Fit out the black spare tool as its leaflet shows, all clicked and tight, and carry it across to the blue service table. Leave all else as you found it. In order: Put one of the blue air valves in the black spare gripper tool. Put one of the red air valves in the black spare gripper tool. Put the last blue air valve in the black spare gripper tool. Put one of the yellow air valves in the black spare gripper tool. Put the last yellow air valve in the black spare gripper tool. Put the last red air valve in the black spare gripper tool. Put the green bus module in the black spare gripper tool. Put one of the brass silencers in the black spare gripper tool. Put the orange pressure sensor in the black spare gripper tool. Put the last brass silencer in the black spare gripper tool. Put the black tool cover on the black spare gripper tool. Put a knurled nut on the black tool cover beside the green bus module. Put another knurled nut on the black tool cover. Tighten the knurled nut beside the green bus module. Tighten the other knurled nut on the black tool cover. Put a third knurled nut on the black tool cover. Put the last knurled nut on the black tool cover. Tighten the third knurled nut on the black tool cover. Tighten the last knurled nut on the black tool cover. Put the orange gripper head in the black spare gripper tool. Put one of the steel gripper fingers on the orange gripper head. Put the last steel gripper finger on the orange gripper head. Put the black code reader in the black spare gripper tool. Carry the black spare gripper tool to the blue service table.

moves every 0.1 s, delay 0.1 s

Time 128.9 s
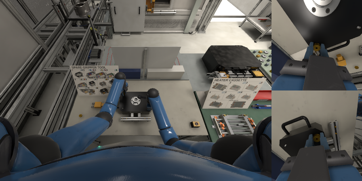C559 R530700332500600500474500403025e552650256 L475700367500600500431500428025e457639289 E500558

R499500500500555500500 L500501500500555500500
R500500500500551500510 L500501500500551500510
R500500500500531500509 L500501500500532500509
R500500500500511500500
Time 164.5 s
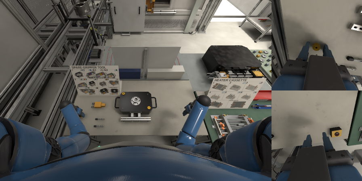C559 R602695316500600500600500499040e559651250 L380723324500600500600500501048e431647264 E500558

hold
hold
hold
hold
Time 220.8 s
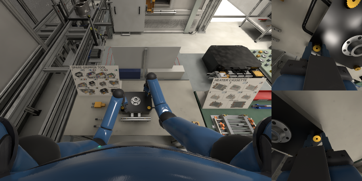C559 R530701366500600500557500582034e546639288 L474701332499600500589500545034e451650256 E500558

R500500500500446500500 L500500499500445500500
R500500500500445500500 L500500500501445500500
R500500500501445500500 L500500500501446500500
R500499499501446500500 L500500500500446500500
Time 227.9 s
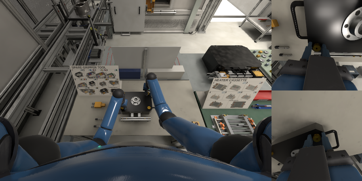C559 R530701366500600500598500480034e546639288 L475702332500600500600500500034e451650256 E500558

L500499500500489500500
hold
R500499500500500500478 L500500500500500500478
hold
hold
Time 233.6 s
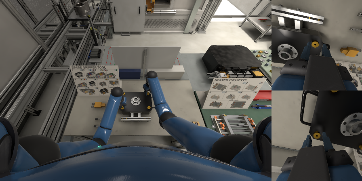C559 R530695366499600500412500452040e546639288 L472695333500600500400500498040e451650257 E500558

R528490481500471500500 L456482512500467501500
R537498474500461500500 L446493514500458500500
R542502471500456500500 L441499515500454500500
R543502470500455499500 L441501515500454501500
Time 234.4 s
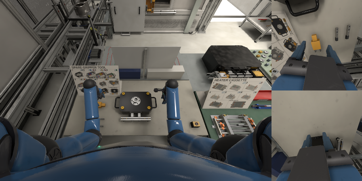C559 R562693343499600500509500400040e556648266 L427692345501600500468500405074e443648267 E500558

R542502470500455499500 L471532508500477502500
R543502470500455499500 L483532504500486501500
R543502471500456500500 L492527502501494501500
R542502472499457499500 L498521500501498501500
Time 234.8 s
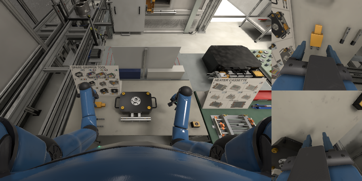C559 R581693330499600501571501429040e559650255 L415706348501600499499499400074e439646272 E500558

R540502472499458499500 L500512500
R538503474500460499500
R531502479500467499500 L500500500500500500500
R522501485499476499500
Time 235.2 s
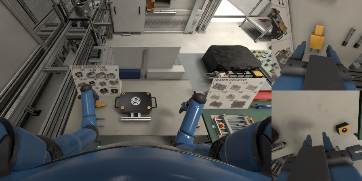C559 R597694318499600501599501483040e559651250 L415710349500600500499500400074e439646272 E500558

R512501492499487499500
hold
hold
hold
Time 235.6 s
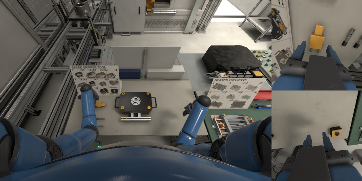C559 R602695315500600500600500500040e559651249 L415710349500600500500500400074e439646272 E500558

hold
L500510500
L500521500
L500524500500501500500
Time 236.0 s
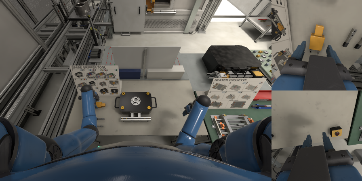C559 R602695315500600500600500499040e559651250 L415714349500600500499500400074e439646273 E500558

R500499500 L499521500
L499512500
L500503500
hold
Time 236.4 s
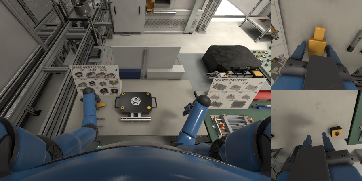C559 R602695315500600500600500499040e559651249 L415721348500600500499500400074e438646274 E500558

L500500500500500500464
L500500500
R500500500
hold
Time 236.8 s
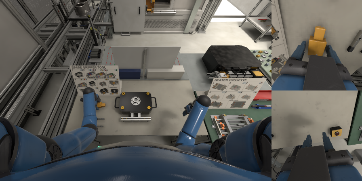C559 R602695315500600500600500499040e559651250 L415721349500600500499500400074e438646274 E500558

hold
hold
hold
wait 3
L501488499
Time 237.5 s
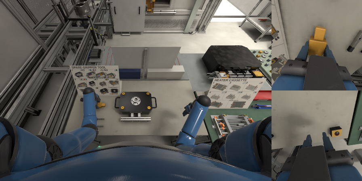C559 R602695315500600500600500499040e559651249 L415721349500600500499500400051e438646274 E500558

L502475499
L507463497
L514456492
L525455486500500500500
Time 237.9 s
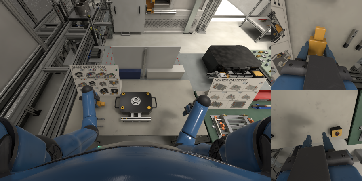C559 R602695315500600500600500499040e559651249 L416712348500600500499500400051e440647271 E500558

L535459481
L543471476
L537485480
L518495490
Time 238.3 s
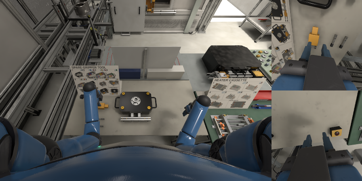C559 R602695315500600500600500499040e559651250 L430694340499600501499501400038e444649262 E500558

hold
hold
L490499507500500500536
L481499513
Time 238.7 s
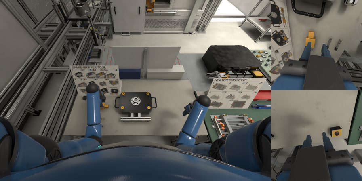C559 R602695315500600500600500499040e559651249 L435693338500600500499500400038e445650260 E500558

L476509516500499500500
L476521516
L482529512
L491533506500500500500
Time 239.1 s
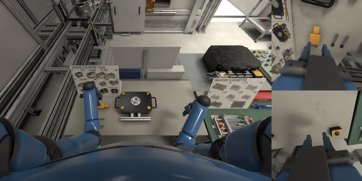C559 R602695315500600500600500499040e559651250 L425697344500600500500500400048e442648267 E500558

L497529501
L499521500
L500511499
hold
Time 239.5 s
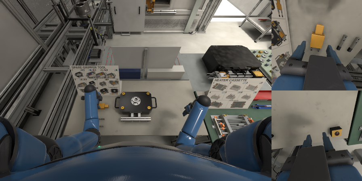C559 R602695315500600500600500499040e559651249 L423710346500600499500499400074e442648268 E500558

L500500500
hold
L500502500
L500511500
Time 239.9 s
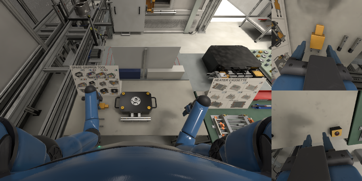C559 R602695315500600500600500499040e559651249 L423711346500600500500500400074e442648268 E500558

L501520500
L501522500
L500520500
L500512499
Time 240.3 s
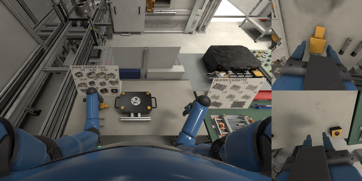C559 R602695315500600500600500499040e559651249 L423718346500600500500500400074e442647269 E500558

L500504499
hold
L500499500500501500464
hold
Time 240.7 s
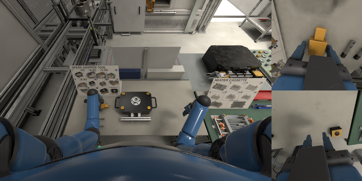C559 R602695315500600500600500499040e559651249 L423721346500600500500500400074e442647269 E500558

L500500500
hold
hold
hold
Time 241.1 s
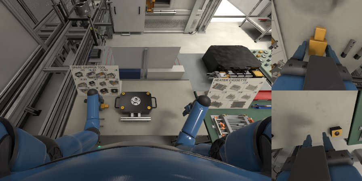C559 R602695315500600500600500499040e559651249 L423721346500600500499500400061e441647269 E500558

hold
hold
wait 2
L500489499
L502477499
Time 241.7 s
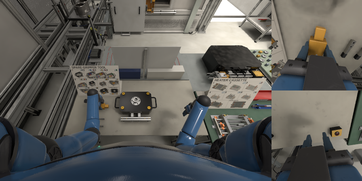C559 R602695315500600500600500499040e559651249 L423721346500600500499500400051e442647269 E500558

L505466498
L510459494
L519457489
L528458484
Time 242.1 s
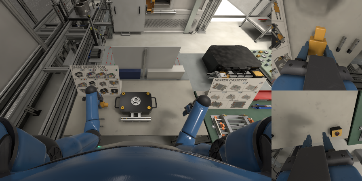C559 R602695315500600500600500499040e559651249 L426706344500600500499500400051e444649264 E500558

L537466479
L543476476
L547486473
L549493472500499499500
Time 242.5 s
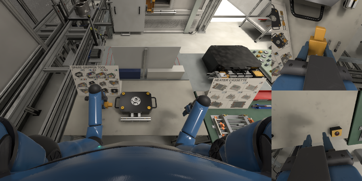C559 R602695315500600500600500499040e559651249 L440693336499600500499500400051e447650257 E500558

L549498472
L549502472
L546506474
L542509477
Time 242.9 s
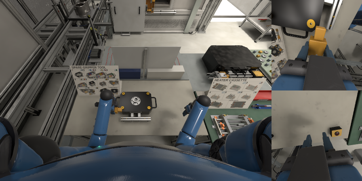C559 R602695315500600500600500499040e559651249 L461692323500600500500500400051e448651246 E500558

L534513481
L526516485
L517517490
L509516495
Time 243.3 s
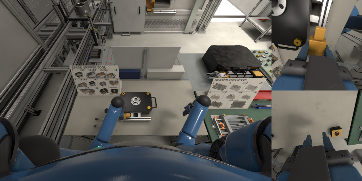C559 R602695315500600500600500499040e559651249 L476698315500600500500500400051e446651242 E500558

L504510498
hold
hold
hold
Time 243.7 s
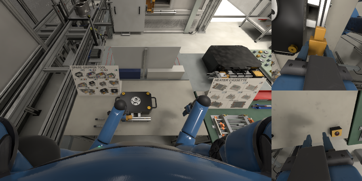C559 R602695315500600500600500499040e559651249 L479703313500600500500500400051e446651241 E500558

L500503499
L500507499
L500507500
L500506500
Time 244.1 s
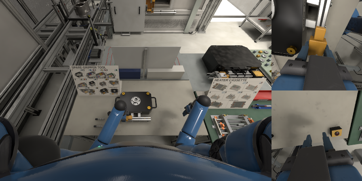C559 R602695315500600500600500499040e559651249 L479705313500600500500500400051e446651241 E500558

L500506500
L499507500
L499509500
L499512500
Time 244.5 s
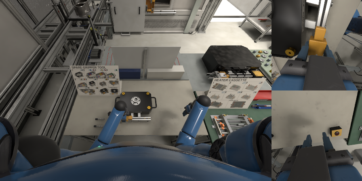C559 R602695315500600500600500499040e559651250 L479707314500600500499500400051e446651241 E500558

L499513500
L499512500
L499513500
hold
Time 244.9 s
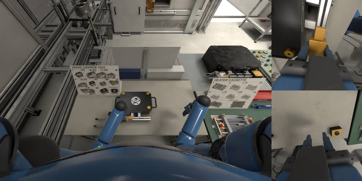C558 R602695316500600500600500499040e559651251 L479708314500600500499500400051e446651242 E500558

hold
L499509500500500500513
L499506500
L499505500
hold
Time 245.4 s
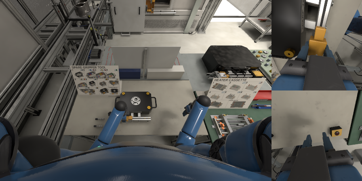C559 R602695315500600500600500499040e559651250 L479708314500600500500500400051e446651241 E500558

hold
hold
hold
L500499499
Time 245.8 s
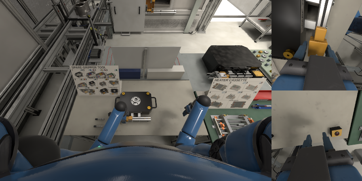C559 R602694315500600500600500499040e559651249 L479709313500600500500500400064e446651240 E500558

hold
hold
hold
L497489500
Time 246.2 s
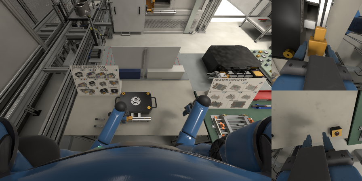C559 R602695315500600500600500499040e559651250 L479709313500600500499500400064e446651241 E500558

L491478501500500500470
L479475501
L467477501
L454483502
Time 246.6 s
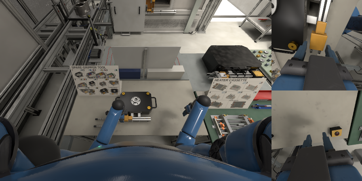C559 R602695315500600500600500499040e559651249 L474701314500600500499500400064e445651239 E500558

L444491503
L440499503
L441505503
L446515503
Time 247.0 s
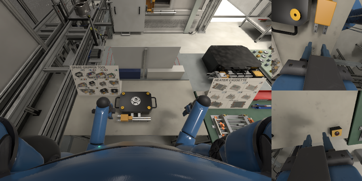C559 R602695315500600500600500499040e559651250 L448697315501600500500500400034e448651236 E500558

L454525502
L467530502
L480531501
L490527501500501501500
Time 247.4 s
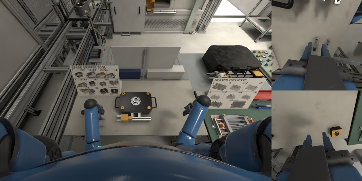C559 R602695315500600500600500499040e559651249 L432706316501600500500500400034e449651238 E500558

L496521500
L499512500
hold
hold
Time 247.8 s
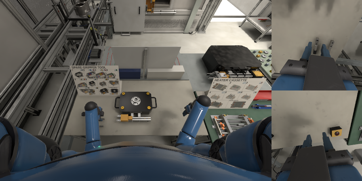C559 R602695315500600500600500499040e559651249 L429715316500600500499500400034e449651239 E500558

hold
L501509500
L501517500
L500519500500499500500
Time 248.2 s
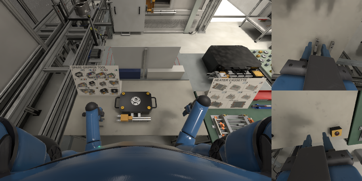C559 R602695315500600500600500499040e559651250 L429718316500600500499500400034e449651239 E500558

L500517500
L500510500
hold
hold
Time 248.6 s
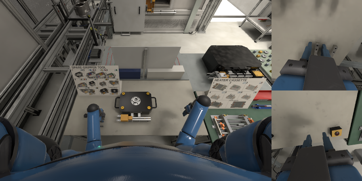C559 R602695315500600500600500499040e559651249 L429724316500600500500500400034e449651240 E500558

L501500499500500500465
hold
L500500500
hold
hold
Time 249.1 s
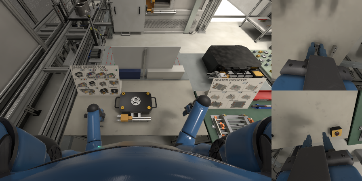C559 R602695315500600500600500499040e559651249 L430724316500600500500500400012e449651240 E500558

hold
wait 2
L501489500
L502477500
L506467500
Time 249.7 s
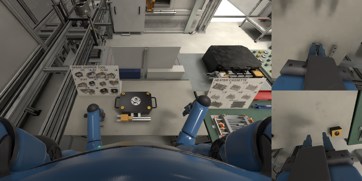C559 R602695315500600500600500499040e559651249 L430722316500600500500500400011e449651240 E500558

L513462500
L527463501500500500500
L540468502
L548480503
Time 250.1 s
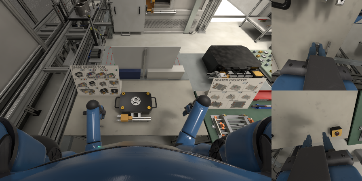C559 R602695315500600500600500499040e559651250 L436707317500600500500500400011e449651237 E500558

L550492503
L545498503
L538501502
L530502502
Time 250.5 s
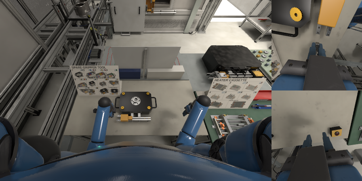C559 R602695315500600500600500499040e559651249 L456701317499600500499500400011e447651239 E500558

L522501502
L512501501
L504500500
hold
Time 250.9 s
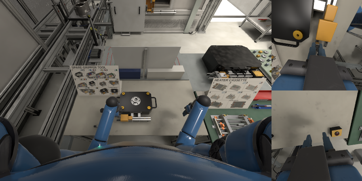C559 R602695315500600500600500499040e559651249 L466702318500600500500500400011e446651241 E500558

hold
L500504499
L500508499
L500508500
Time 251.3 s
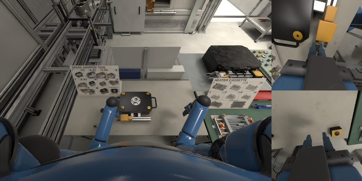C559 R602695315500600500600500499040e559651249 L467703318500600500500500400011e447651241 E500558

L500507500
L500506500
L500507499
L500508500
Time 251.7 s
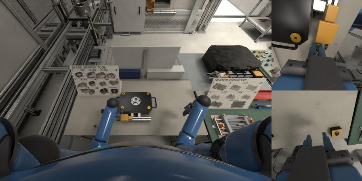C559 R602695315500600500600500499040e559651250 L467706318500600500500500400011e446651241 E500558

L499509500
L499512500
L499513499
hold
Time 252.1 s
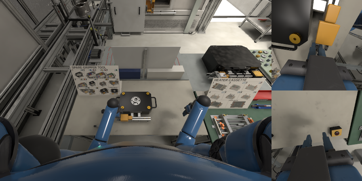C558 R602695316500600500600500499040e559651250 L466707319500600500500500400011e446651242 E500558

L499514499
hold
hold
L499509499499500501513
L499506499
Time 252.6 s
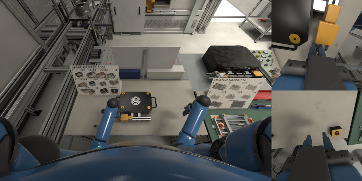C558 R602695316500600500600500499040e559651251 L467707319500600501500501400011e446651242 E500558

L499505499
L499505499500500500500
hold
hold
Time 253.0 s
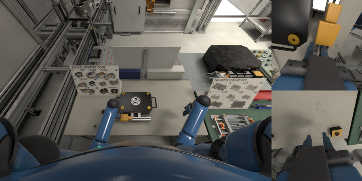C559 R602695315500600500600500499040e559651249 L467708318500600500500500400024e446651240 E500558

hold
hold
hold
hold
L499490500
